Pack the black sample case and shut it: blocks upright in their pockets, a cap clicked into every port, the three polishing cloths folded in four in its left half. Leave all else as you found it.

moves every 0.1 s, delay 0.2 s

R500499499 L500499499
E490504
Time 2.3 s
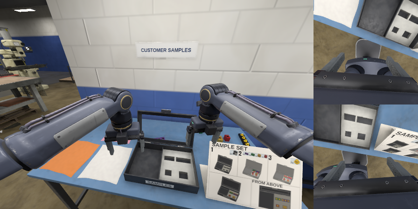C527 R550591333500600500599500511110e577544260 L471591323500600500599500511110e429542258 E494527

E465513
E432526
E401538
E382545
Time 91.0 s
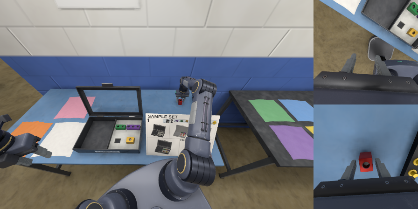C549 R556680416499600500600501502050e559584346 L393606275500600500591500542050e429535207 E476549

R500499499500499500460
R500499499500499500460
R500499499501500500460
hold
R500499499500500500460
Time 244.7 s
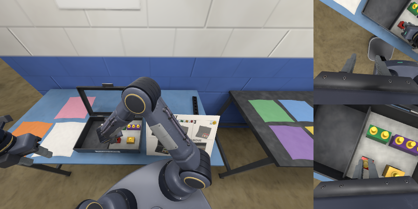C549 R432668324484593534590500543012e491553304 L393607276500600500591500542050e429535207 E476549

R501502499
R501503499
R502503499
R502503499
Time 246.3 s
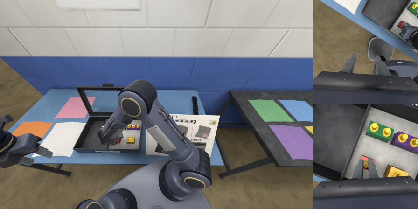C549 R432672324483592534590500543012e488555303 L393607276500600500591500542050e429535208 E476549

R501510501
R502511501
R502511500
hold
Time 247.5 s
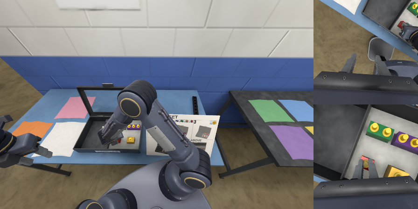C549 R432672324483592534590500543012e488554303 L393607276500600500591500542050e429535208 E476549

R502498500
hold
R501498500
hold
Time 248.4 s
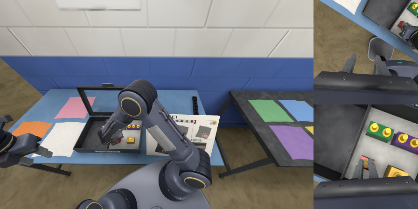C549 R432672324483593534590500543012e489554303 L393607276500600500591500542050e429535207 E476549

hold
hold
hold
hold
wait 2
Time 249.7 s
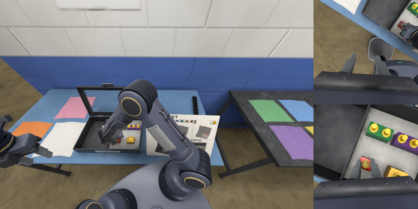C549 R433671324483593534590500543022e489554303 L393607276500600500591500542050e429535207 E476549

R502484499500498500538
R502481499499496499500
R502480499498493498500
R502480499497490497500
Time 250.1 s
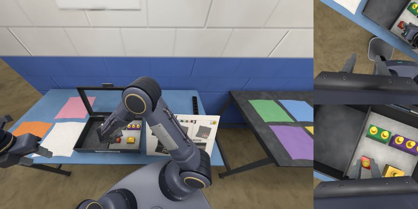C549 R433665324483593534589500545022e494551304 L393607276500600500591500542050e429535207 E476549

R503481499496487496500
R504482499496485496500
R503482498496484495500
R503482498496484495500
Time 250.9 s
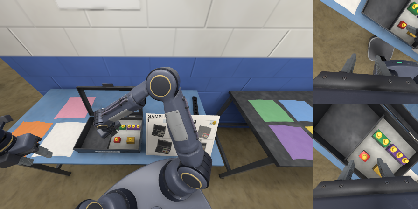C549 R434650323485598516564498577060e509550316 L393607276500600500591500542050e429535207 E476549

R504483498496485495500
R504486499496487496500
R504489499497490497500
R503492499498493498500
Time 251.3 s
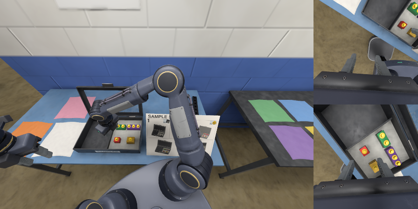C549 R436642322490599507545499590060e513551320 L393607276500600500591500542050e429535207 E476549

R502496499499496499500
R501498499
hold
hold
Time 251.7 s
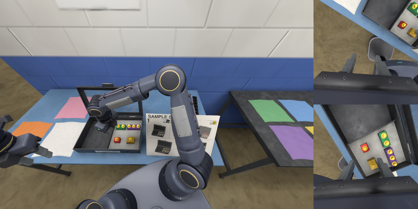C549 R436640322491600503536500593060e514551321 L393607275500600500591500542050e429535207 E476549

B500501500
B501505498
B502511496
B503517495
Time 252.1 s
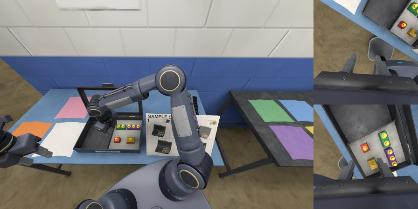C549 R436639322491600503536500593060e513551320 L393607275500600500591500542050e428535207 E476549

B505523493
B506529491
B507534489
B508539488
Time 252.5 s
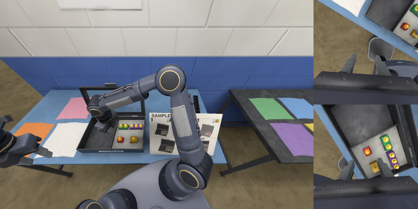C549 R436640322491600503536500593060e515551321 L393607276500600500591500542050e431535207 E476549

B509544486
B510549485
B510552484
B512556482
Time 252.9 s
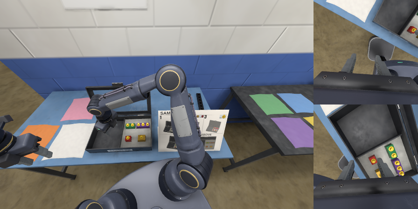C549 R436640322491600503536500593060e513551321 L393607276500600500591500542050e429535207 E476549

B513559481
B513564480
B513567479
B514568479
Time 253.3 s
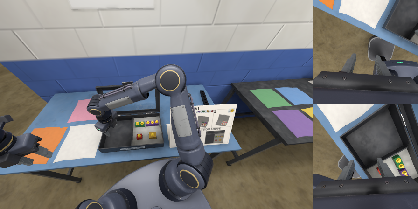C549 R436640322491600503536500593060e513551320 L393607275500600500591500542050e428535207 E476549

B515569479
L501500500 B515570478
B515571477
B515572477
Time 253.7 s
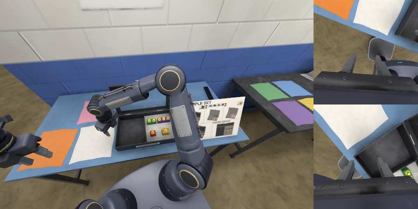C549 R436640322491600503536500593060e513551320 L393607276500600500591500542050e429535207 E476549

B516573477
B515571478
B515569479
B514568479
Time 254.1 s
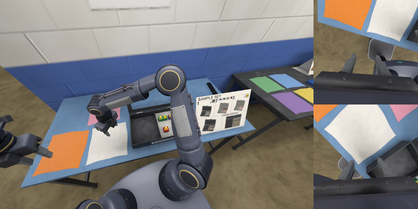C549 R436640322492600503536500593060e514551321 L393608276500600500591500542050e429535208 E476549

B514566479
B514565479
B513562481
B512557482
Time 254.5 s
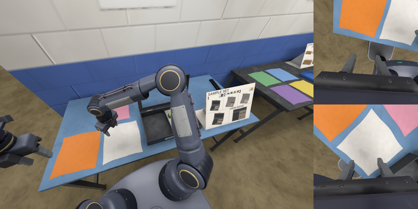C549 R436640322492600503536500593060e517551322 L393608276500600500591500542050e433535208 E476549

B511555482
B510549485
B510546486
B508540487
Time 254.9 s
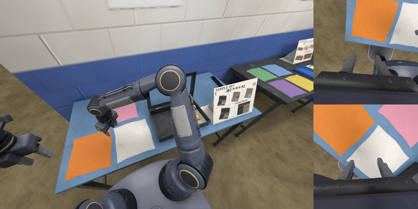C549 R436640322491600503536500593060e514551321 L393607276500600500591500542050e429535207 E476549

B507537488
B506530491
B505525492
B504519494
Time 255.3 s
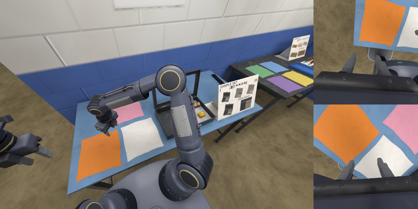C549 R437640322492600503536500593060e514551321 L393608276500600500591500542050e430535208 E476549

B503513496
B501507498
hold
hold
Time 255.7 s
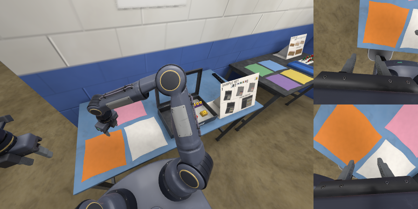C549 R437640322492600503536500593060e514551320 L393608276500600500591500542050e430535207 E476549

hold
hold
E501500
E516503
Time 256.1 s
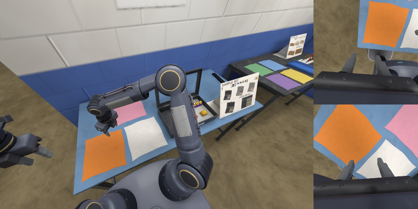C549 R436640322492600503536500593060e514551320 L393608276500600500591500542050e429535207 E476549

E544510
E572517
E586520
E577518
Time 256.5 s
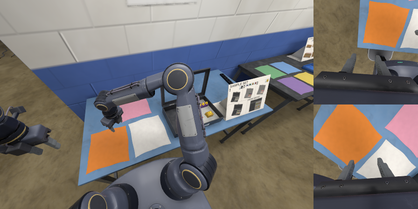C551 R450639331492600504549500587060e527550318 L401607291500600500596500528050e426534219 E484551

E551512
hold
hold
hold
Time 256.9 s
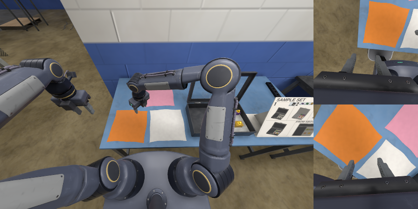C554 R478638342494600506570500571060e549549309 L420606316500600500600500502050e426533239 E499554

hold
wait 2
R504500499500499500500 L504501499500502500510
R507501498500498500500 L507503500500504500500
R511502498500497500500 L512507502500507500500
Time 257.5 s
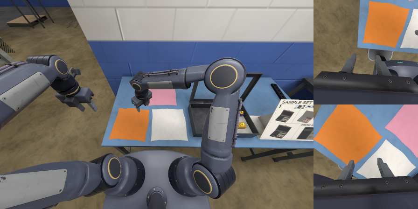C554 R480638342494600506570500571060e550549309 L422606317500600500600500499050e426533240 E500554

R514503498500496500500 L516510503500509500500
R518503498500494499500 L520513505500512500500
R522504498500493499500 L524515506500515500500
R527506498499492499500 L527517506501516500500
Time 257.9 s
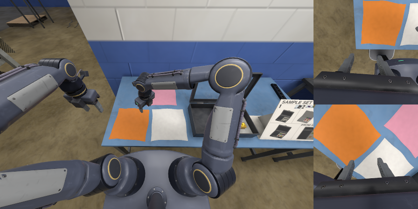C554 R486639341494600506566500575060e554548308 L428610319500600500599500486060e425533243 E500554

R530507497499490499500 L528517506501517500500
R533508497500489499500 L528518506500517500500
R534508497500489499500 L528519506500517500500
R533508496499489499500 L527518507500517500500
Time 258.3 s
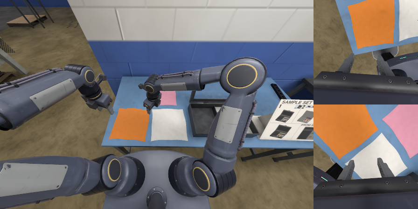C554 R498642341495600505555499584060e563548306 L439618322500600500592500462060e423533250 E500554

R533508496499489498500 L527518507500517500500
R534509497500489498500 L527518507501517500500
R534508497500489499500 L528518506501517499500
R534508497499489499500 L528518506500518500500
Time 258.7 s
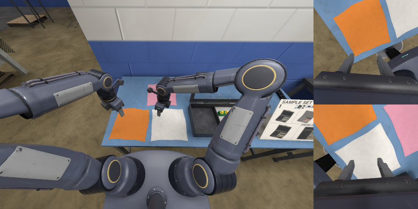C554 R512646340496600503540499592060e572547303 L450626326500600500580500440060e421534261 E500554

R533508497499490498500e520503493 L526517506500517500500
R534508497500489498500e520503492 L527518507500517500500
R533507497500489499500 L527518507500517500500
R531508497500490499500 L527518507501517499500
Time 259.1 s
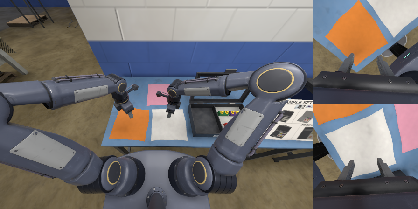C554 R527650339497600501524499597060e581548299 L462635329500600499561500421060e422536275 E500554

R531510497499490499500 L527518507501517499500
R528510497499491499500 L527518507500517500500
R524511498500493499500 L526518507500517500500
R520512498500494499500 L526518506500517500500
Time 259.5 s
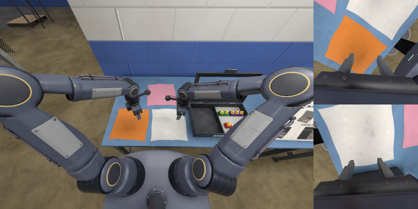C554 R540654338498600500509500600060e587548295 L474643332500600500539500408060e426540289 E500554

R517514498500495499500 L526518506501517500500
R512515499500496499500 L525519506501516500500
R508516498 L523519506500514499500
R505517499 L520520504500511499500
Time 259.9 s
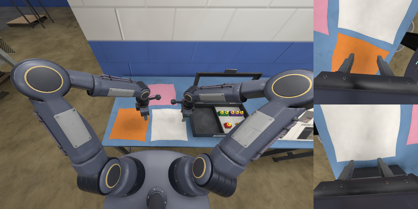C554 R547660338499600500501500600060e590551296 L485651336499600500514500401060e432546302 E500554

R503518499 L517521503501509500500
R502518499 L514523501501506500500
R501518498500499500500 L511525500
R501518499 L508526500500501500500
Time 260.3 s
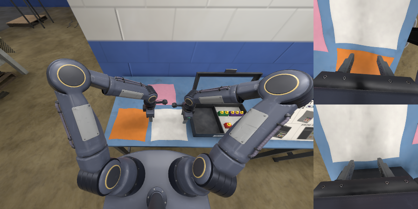C554 R549668337500600500501500600060e590554300 L493661337500600500500500400060e439552311 E500554

R501517499 L508525499
R501515499 L507524499
R501512499 L507523499e511516514
R501510499 L506520499
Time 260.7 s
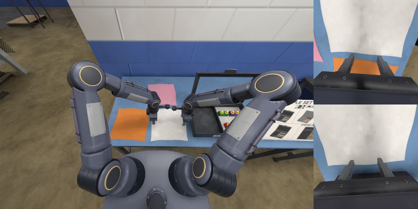C554 R550676337500600500500500600060e590558305 L497672337500600500499500400060e446558317 E500554

R500508500 L504516499
R500506499 L503511499
R500503499 L502507499
hold
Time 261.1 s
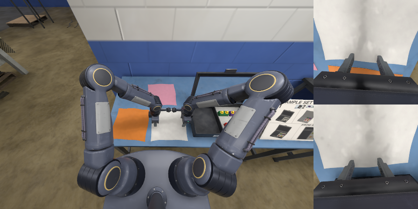C554 R550680337500600500500500600060e589560307 L499679337500600500499500400060e449562321 E500554

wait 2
L499500499
R499500499
R498500499 L498500499
R498499499 L498500499
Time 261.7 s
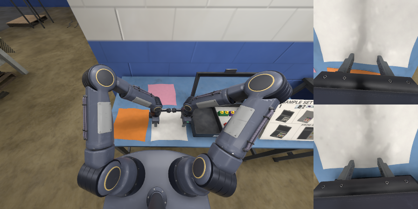C554 R550680337500600500500500600060e589561308 L499680337500600500499500400060e450563321 E500554

hold
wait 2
R499500499 L499500499
R499502498 L499501499
R499503498 L499503498
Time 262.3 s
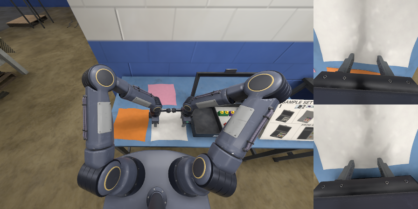C554 R550680337500600500500500600060e589561308 L499681337500600500499500400060e450563321 E500554

R500504498 L500504498
R500505498 L500505498
R500505498 L500505499
R499504498 L499503499
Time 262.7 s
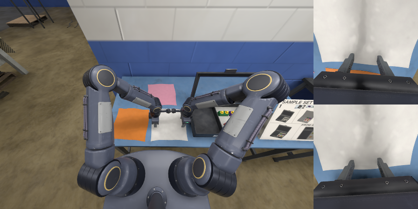C554 R550682337500600500500500600060e589562309 L499682337500600500499500400060e451564322 E500554

R499502499e502504503 L499502499
Re502503501
hold
hold
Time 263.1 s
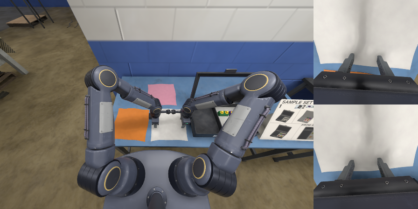C554 R549684337500600500500500600060e589563310 L499684337500600500499500400060e451565323 E500554

hold
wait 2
R500500499
R500501499 L500501499
R500502499 L500502499
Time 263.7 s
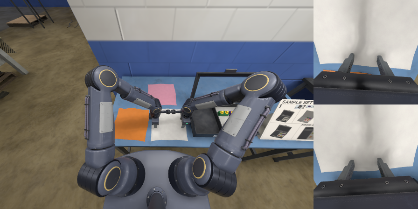C554 R549684337500600500500500600060e589563310 L499684337500600500499500400060e451565323 E500554

R499502499 L499502499
R499502499 L499502499
L499503499
R499502499
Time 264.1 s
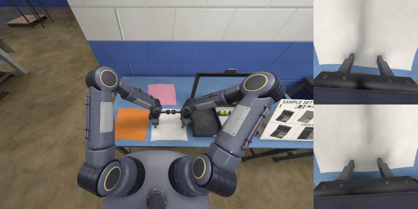C554 R550684337500600500500500600060e589563311 L499684337500600500499500400060e451565323 E500554

hold
R499502499500500500494 L499502499500500500494
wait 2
R499501499
hold
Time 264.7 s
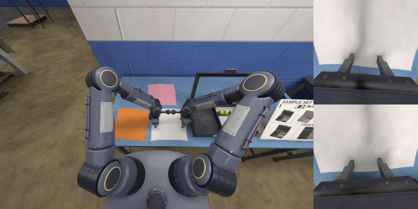C554 R550684337500600500500500600054e588563311 L499684337500600500499500400056e451565323 E500554

hold
R499502498500500500495 L499502499500500500495
hold
hold
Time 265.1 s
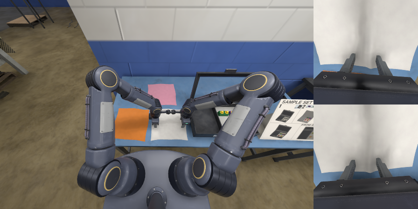C554 R550684337500600500500500600049e588563311 L499684337500600500499500400049e451565323 E500554

R500501499
R500501499500500500495 L499502498500500500495
R499502499
hold
hold
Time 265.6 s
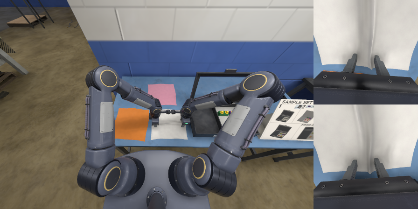C554 R550684337500600500500500600045e588563311 L499684337500600500500500400044e452565323 E500554

R499501498500501501494 L499502499500500500495
hold
R499502499500500500500
hold
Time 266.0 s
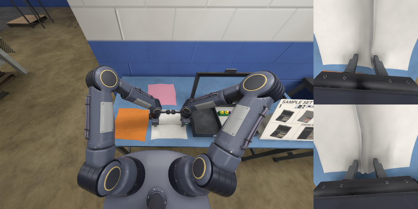C554 R550684337500600500500500600038e589563311 L499684337500600500500500400040e451565323 E500554

R499502499500500500496 L499502499500500500494
hold
hold
R500501499
